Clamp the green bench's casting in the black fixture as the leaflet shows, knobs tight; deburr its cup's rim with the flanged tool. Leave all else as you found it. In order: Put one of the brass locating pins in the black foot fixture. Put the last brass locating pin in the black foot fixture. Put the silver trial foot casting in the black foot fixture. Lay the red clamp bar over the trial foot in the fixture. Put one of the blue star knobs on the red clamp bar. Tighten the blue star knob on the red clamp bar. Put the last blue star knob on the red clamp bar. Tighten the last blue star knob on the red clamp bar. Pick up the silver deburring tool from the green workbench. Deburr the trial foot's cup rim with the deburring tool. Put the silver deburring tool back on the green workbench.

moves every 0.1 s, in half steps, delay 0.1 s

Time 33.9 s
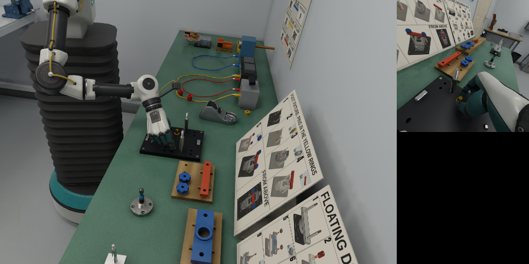C536 R493665454541591499509495401005t516532624i516559626m506545563r490543556l478542551e390619474

Rt500492500i500509500m500498503r500500503l500499501
Ri499507500m500499504r500499504l501498505
R499498502t499494500i499504500m500499508r500498507l500499504
R499494502r500499504l500499503
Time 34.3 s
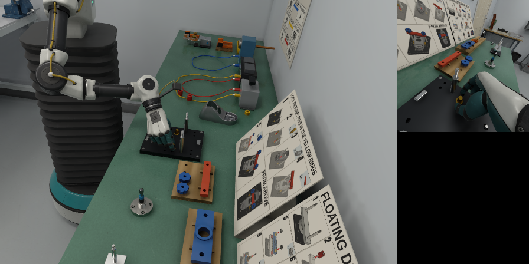C536 R493665454541591499509495401016t516525624i515568626m506543569r490541561l478540555e390619475

R493474501t499499500m500500503r500501503l500500502
R485450504t499501500m500500502r500500502
R481442509t500502500m500500502l500500502
R479448512497498501500t500502500r500500502
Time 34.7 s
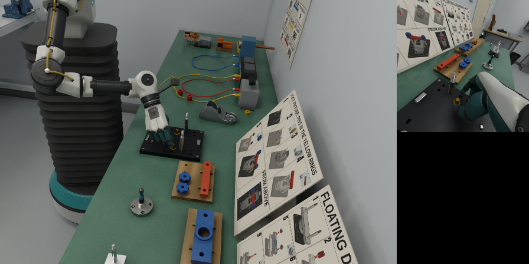C536 R490657454541591499509495401015t515525624i515568626m507543572r490541564l478540557e388611467

R480454515m500500502r500500502l500500502
R480454515498496499500m500500502
R496450527500492500500r500499501l501500501
R526438549496484503500
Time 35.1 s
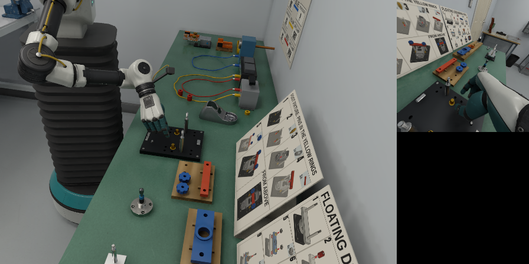C536 R487649457542591499511493401015t515526624i515568626m507543574r490541566l478540559e389592455

R554430569494474504500l501499501
R571430584492462503500
R577440586488450503500
R578456587486438502500
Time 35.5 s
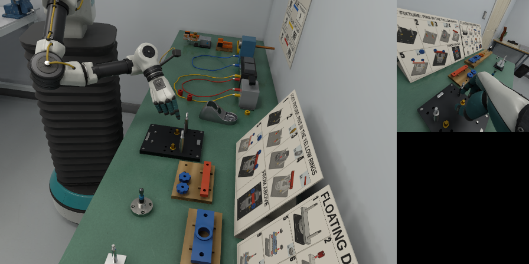C536 R500636473539592504538488408015t515526624i515568626m507543574r490540566l479539560e395612468

R575470581483430503500
R569480574483424503500
R560488565481424502500
R553496558481424502500
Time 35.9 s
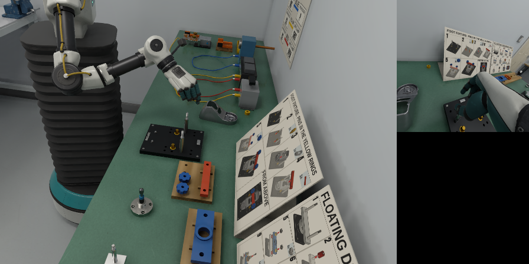C536 R511633485533594511573482434015t515526624i515568626m507543574r490540566l479539560e403621478

R546502552481422502500
R543506549483422503500
R542508546483422503500
R541512545483422503500
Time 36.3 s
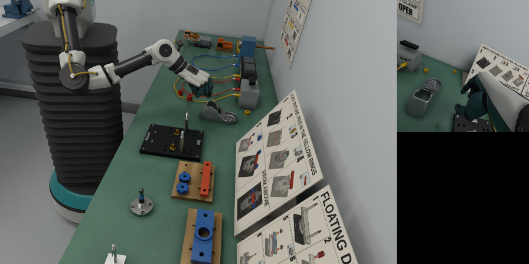C536 R521634496523596514597478487015t515526624i515568626m507543574r490540566l479539560e410620479

R538514542483422503500
R537518539482424505500
R535518538482424505500
R532520539482424505500
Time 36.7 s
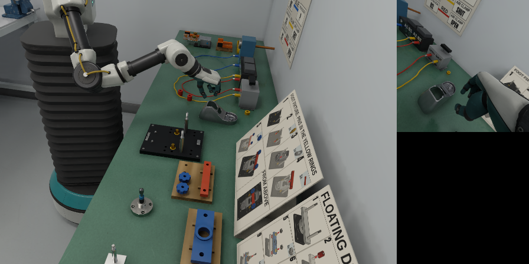C536 R528638504513598512591483538015t515526624i515568626m507543574r490540566l479539560e422619485

R531522539483422503500
R531526539483422503500
R531528537483424503500
R531530537481424502500
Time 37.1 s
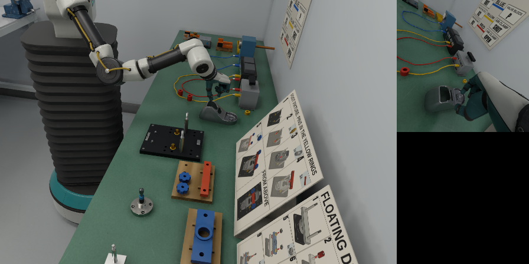C536 R533643509507600507565490575015t515526624i515568626m507543574r490540566l479539560e440615496

R527530537483428503500
R521526532486438502500
R512518521488456501500
R504508511
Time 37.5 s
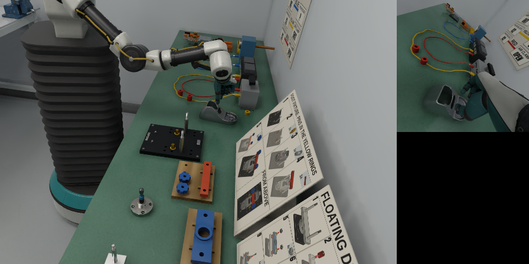C536 R538649515503600500529499596015t515526624i515568626m507543574r490540566l479539560e456605509

hold
hold
R497496501500500500500
hold
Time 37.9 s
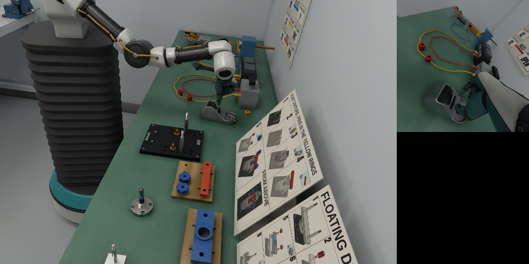C536 R538649515503600499527500596015t515526624i515568626m507543574r490540566l479539560e456604510

hold
hold
hold
R495496502
R493494501
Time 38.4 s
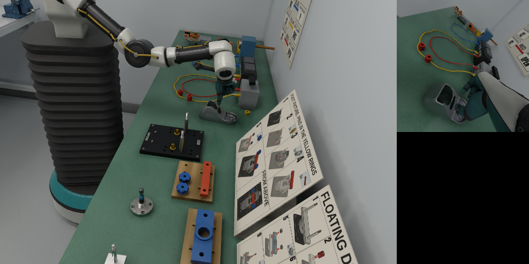C536 R538649515503600499527500596015t515526624i515568626m507543574r490540566l479539560e457604510

hold
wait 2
Ri500501500
R497496501t500493502i501510502m499501510
Rt500479502i501522502m498509530
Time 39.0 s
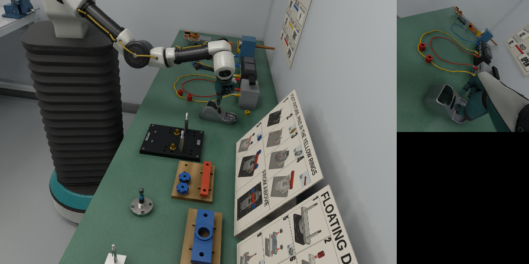C536 R538649515503600499527500596017t515524625i515570626m506543576r490540566l479539560e456604510

Rt500468500i504530500m498536547
Rt500470497i507527497m498558539
Rm502546521
Ri505507498m502528503
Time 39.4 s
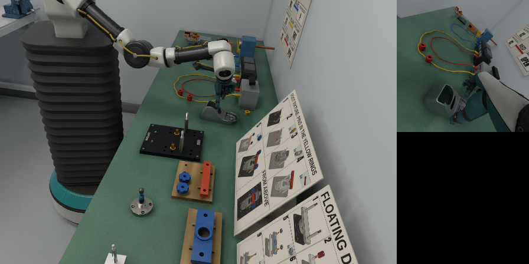C536 R538649515503600499527500596093t515491624i522603625m504594626r490540566l479539560e456604510

Ri502503499m502513499
hold
hold
hold
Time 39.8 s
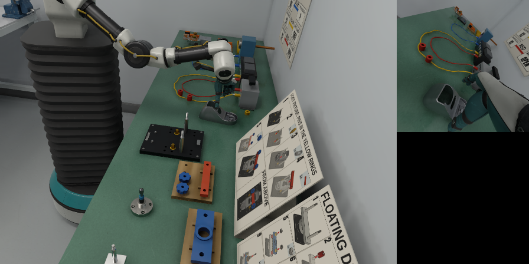C536 R538649515503600499527500596096t515488623i523605625m506606625r490540566l479539560e456604510

R499512502500498500500t500507501i500495501m500495500
R501528503500496500500
R500538504i500496500m500495500
R498538504i500501499m500496500
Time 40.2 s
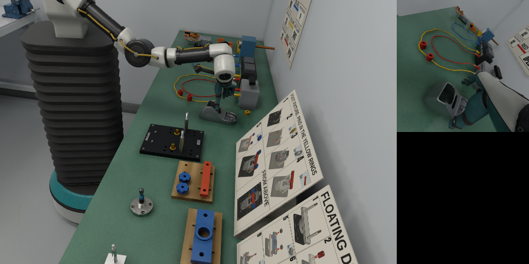C536 R538654515503600499525500597089t515495624i523596627m506601625r490540566l479539560e457603511

R497536501i501503498
R497532501i501504498
R497532501t500503501i501508498m500499500
R496528503t500500501i500499499
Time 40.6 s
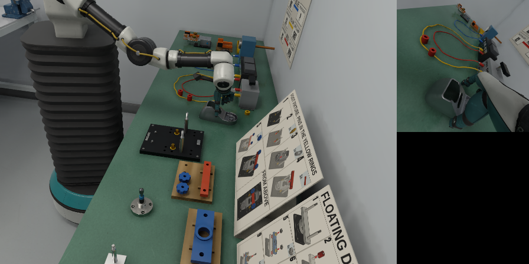C536 R539661515503600499525500597087t515496624i524596627m506599625r490540566l479539560e459602512

R496518503i500500499
Rt500499500i500500499
hold
hold
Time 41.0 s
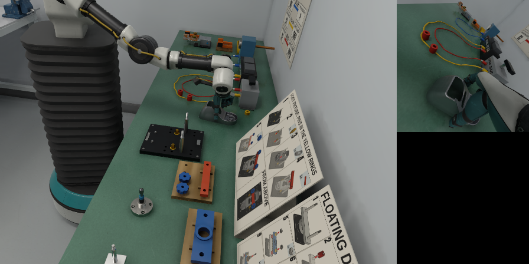C536 R539664515503600499525500597088t515496625i524598626m506598625r490540566l479539560e459601513

hold
Rt500503499i500496499m500495500
R496494500i500496500
Rt500503500i500496500m500495500
Rt500505500i500494500m500495500
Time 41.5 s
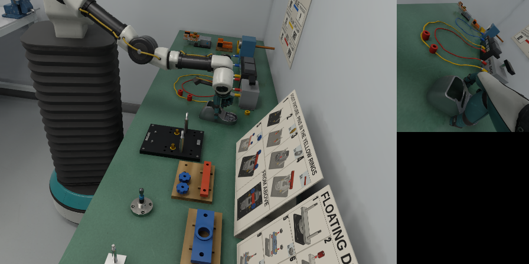C536 R538664515503600499525500597080t515499624i524594625m506594625r490540566l479539560e459601513

R495496502t500506500i500495500m500495500
Rt500504500i500495500m500495500
Rt500504500i500495500m500495500
Rt500505500i500495500m501500500
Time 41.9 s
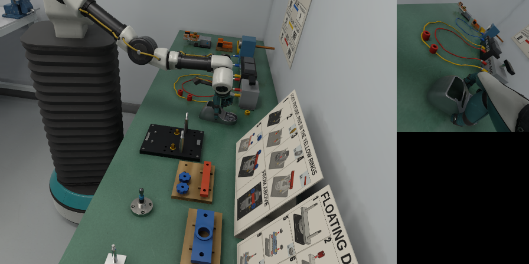C536 R538664515503600499525500597070t515504624i524588625m506588625r490540566l479539560e459602513

Ri500498500m500498500
Rt501516500i499494500m500493499r500500498l500500498
Rt501526498i499488500m499487498r500500497
Rt502530497i499485500m500485498l501500497
Rt502531496i499484499m500484498r500500497
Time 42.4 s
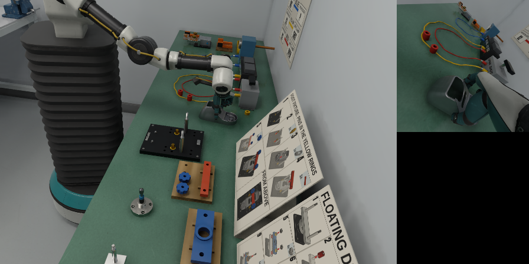C536 R538664515503600499525500597066t515506624i524587625m506587625r490540564l479539558e459602513

R496492503i499484499r500500497l501501497
R496478503
R497458501r500500497l500500498
R494436495501508498500l500500498
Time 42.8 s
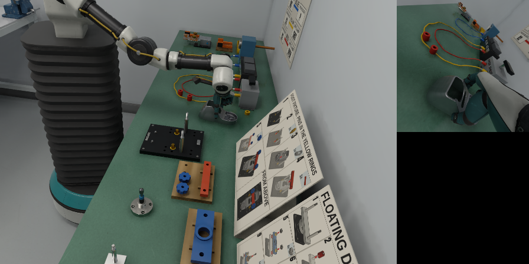C536 R538661515503600499525500597066t515506625i524587625m506587625r490540560l479540555e458603512

R485424489503520499500r500500497l500500498
R474420479505536498500
R468422474508546497500r499501498l500501498
R464426468510556498500
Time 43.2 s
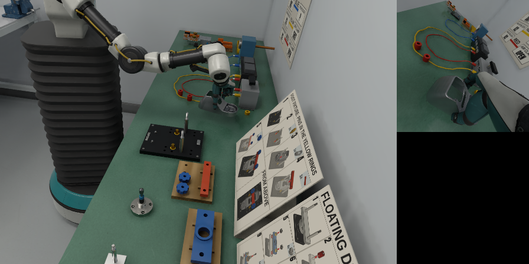C536 R535648512504600501544497590066t515506625i524587625m506587625r490540558l479540552e448611503

R461426464512564499500
R458430463512570499500r500501499l500501499
R455434459512572499500
R454442461512572497500
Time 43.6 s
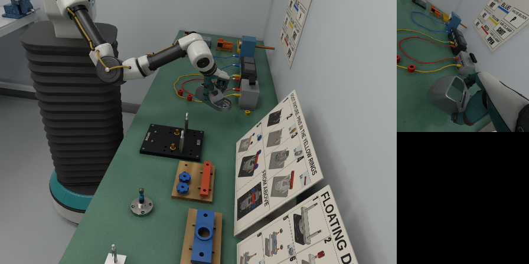C536 R527635504507600505578491562066t515506625i524587625m506587625r490541556l478541551e431615487

R454450461514572498500r500502499
R454456461514574498500
R456462462512572499500
R456468462512572499500
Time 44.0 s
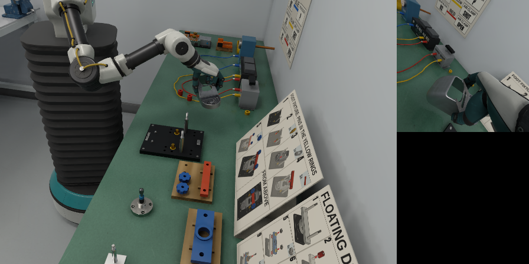C536 R519627496512599509597486518066t515506625i524587625m506587625r490543556l478541551e416610472

R456474462512572499500
R456480462512574497500
R456486462512574497500
R456494462512574497500
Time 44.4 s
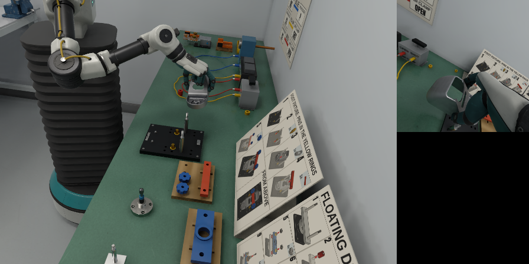C536 R511623488519598509594485469066t515506625i524587625m506587625r490543556l478541551e406601462

R457500460512574499500
R457506460513574500500
R457512460513574500500
R457518460512574499500
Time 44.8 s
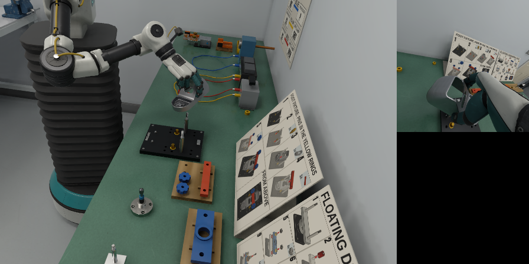C536 R502625479525597507564489424066t515506625i524587625m506587625r490543556l478541551e402602462

R457526460511576501500
R457534460513576501500
R458544463513574501500
R460554462510572502500
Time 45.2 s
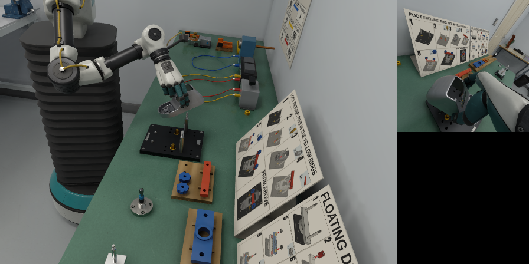C536 R494632471528596502521495402066t515506625i524587625m506587625r490543556l478541551e403615472

R470568464509566509500
R485578471509554519500
R506576483506534529500
R521570492505516537500
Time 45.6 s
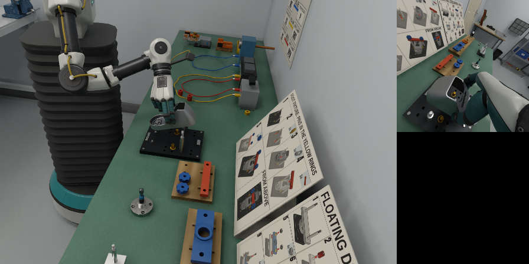C536 R491644465518598499491500400066t515506625i524587625m506587625r490543556l478541551e409624485

R529560498504506539500
R527546504503502532500
R515524505502500519500
hold
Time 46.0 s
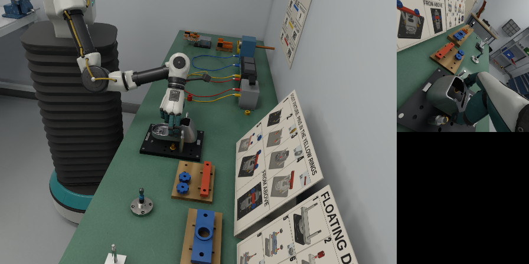C536 R495654465497600501488500401066t515506625i524587625m506587625r490543556l478541551e421627497

hold
hold
R497504501500500496500
R497512501499500493500
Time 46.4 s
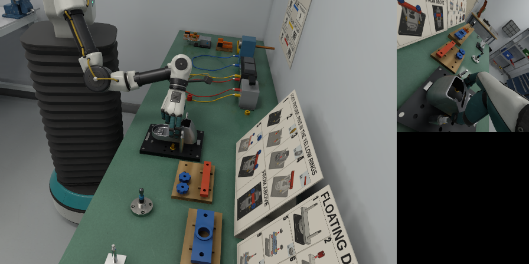C536 R495655465498600501488500401066t515506625i524587625m506587625r490543556l478541551e421627497

R495516502497500492500
R495512502498500495500
R496508503
R499506502500500504500
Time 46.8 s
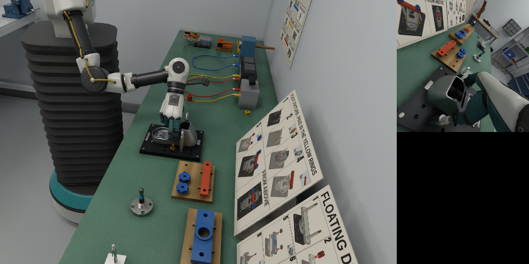C536 R495658465501600500488500401066t515506625i524587625m506587625r490543556l478541551e418628497

R501506503500500509500
R503504504502500510500
hold
hold
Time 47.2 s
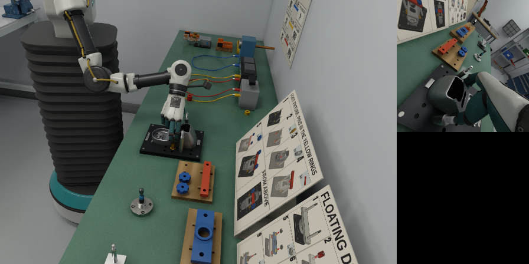C536 R495660465496600501488500401066t515506625i524587625m506587625r490543556l478541551e421628498

R497496501
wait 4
R500496500
hold
hold
hold
R499498502t501516499i500492500m499492499
Rt500499500i500499500m500499500
Rt500498500i500502500m500502500
Rt500496500i500504500m500504500
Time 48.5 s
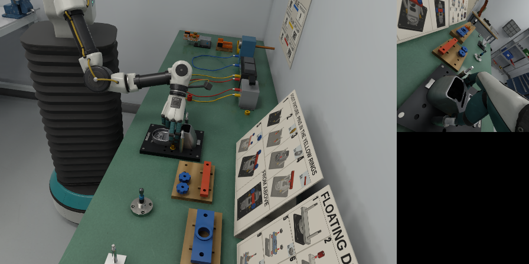C536 R495660465496600501488500401069t515503624i524588625m506588625r490543556l478541551e421628498

Rt500496500i500506500m500506500r500499502l500499501
Rr500496503l501497503
Rt500499500r500499505l500498505
Rr500499504
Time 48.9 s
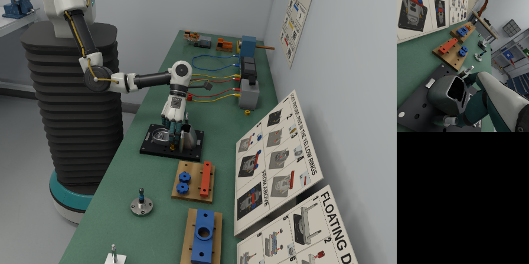C536 R495660465496600501488500401079t515500624i524593625m506593625r490540559l479539554e421628498

R495484502500498500500r500501505l500500503
R492460503498496499500r500499505l500501503
R490438502496488489500
R488428501495472478500r500500502l501500502
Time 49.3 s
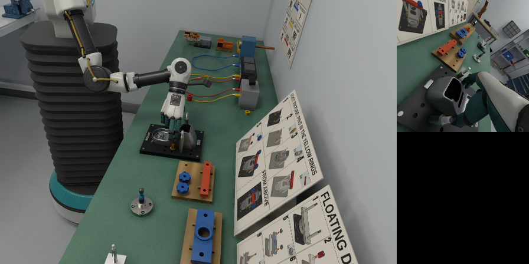C536 R495654465498600500491499400078t515500624i524593625m506594625r490540565l478540558e419627496

R488434501493464472500r500500501l501500501
R490448502495464473500
R494464504496476480500l500500501
R497482505498488490500
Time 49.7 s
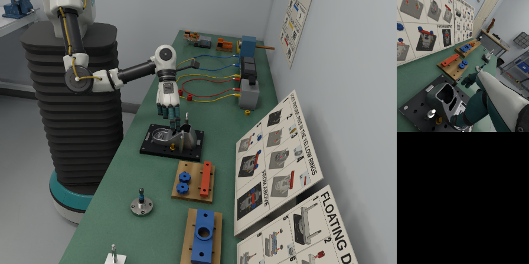C536 R493644465515599497512495401078t515500624i524594625m506594625r490540566l479540559e406623482

hold
hold
R501496503500500500500
hold
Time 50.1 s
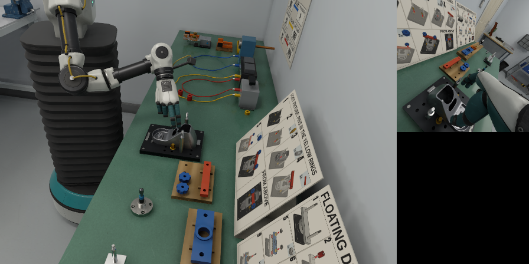C536 R494644465517599497514495401078t515500624i524594625m506594625r490540566l479539559e406623482

R498486499e497484492
R499470502e497470496
R499450502e499454497
R500442504e501448498
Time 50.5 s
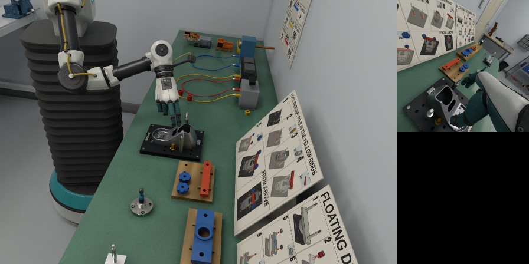C536 R493639465517599497514495401078t515500624i524594625m506594625r490540566l479539559e406619481

R499444502e499448497
R501454503e498452499
R499470502e496462503
hold
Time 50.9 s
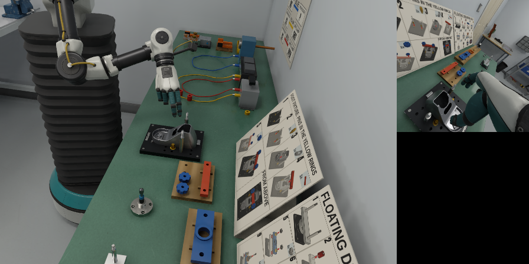C536 R493630465517599497514495401078t515500624i524594625m506594625r490540566l479539559e406610482

R499498502
hold
hold
hold
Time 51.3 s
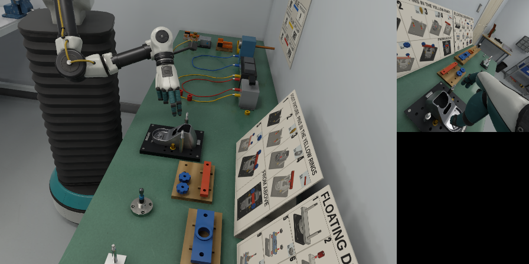C536 R493630465517599497514495401078t515500624i524594625m506594625r490540566l479539559e405609482

hold
B498498501
B494493502
B490487504
B486482506
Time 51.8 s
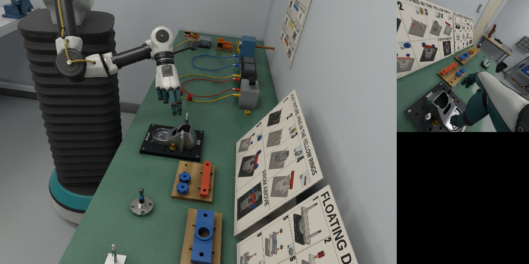C536 R493630464516599497514495401078t515500624i524594625m506594625r490540566l479539559e404609479

B482477508
B479473509
B477470510
B475468511
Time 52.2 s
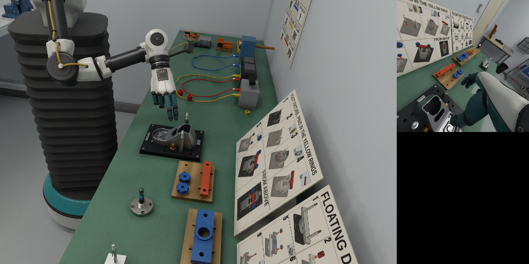C536 R489630455517599498517495402078t515500624i524594625m506594625r490540566l479539559e400609468

B474466511
B474466511
B475467511
B477470510
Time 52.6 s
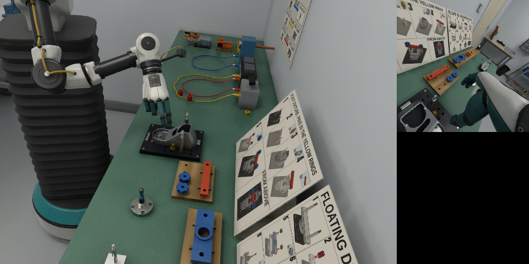C536 R484630442517599498520495402078t515500624i524594625m506594625r490540566l479539559e395609454

B479473509
B481476508
B484480506
B489485505
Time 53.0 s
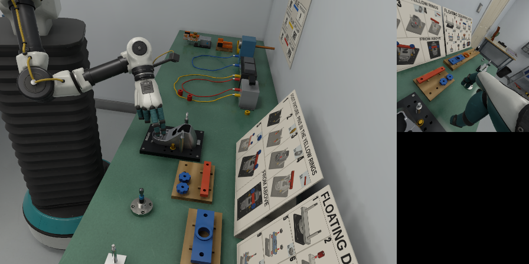C536 R481630434517599499522495403078t515500624i524594625m506594625r490540566l479539560e392610443

B494491503
hold
hold
hold
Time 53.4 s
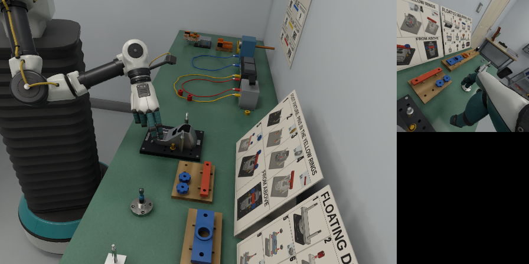C536 R480630431517599499523495403078t515500624i524594625m506594625r490540566l479539559e391610441

hold
hold
R519508491496484505500t500502500i500498500m500498500
R542520486491466509500t500512500i500488500m500488500
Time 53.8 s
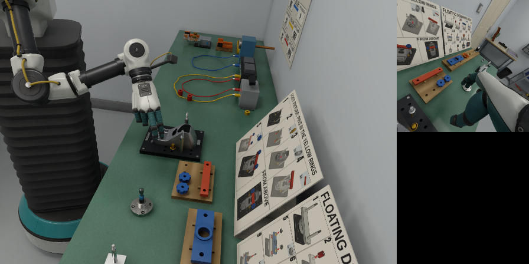C536 R481631431516599498526494404078t515501624i524593625m506593625r490540566l479539559e391609440

R567530480486448516500
R577538476483438518500t500511500i500489500m500488500
R588540473483432518500t500509500m500495500
R586542472483432518500t500503500i500495500m500495500
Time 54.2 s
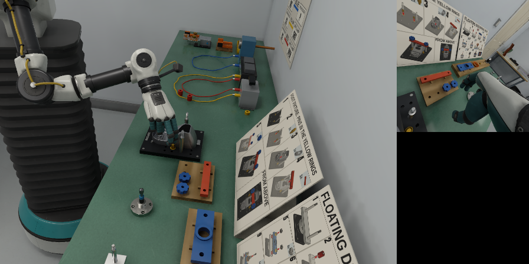C536 R493637427507600494556491417053t515513625i524581626m506580625r490540566l479539560e398609443

R586540472481432518500t500502500i500495500m500496500
R585542474481430518500t500499500i500499500m500499500
R585542474481430518500t500508499i499496499m500497499r500500499l500500499
R582540472481432518500t500503500i500499500m500499500r499500500l501500500
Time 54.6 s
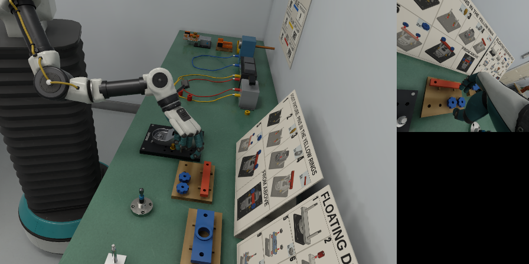C536 R509645421499599484587493451046t515516625i524576626m506577625r490540566l479539559e410606449

R571534476484440515500t500508499i500495499m500495499r500500499l500500499
R557526482488452512500t500498500i500501500m500500501r500500501l500500501
R533514491490470507500
hold
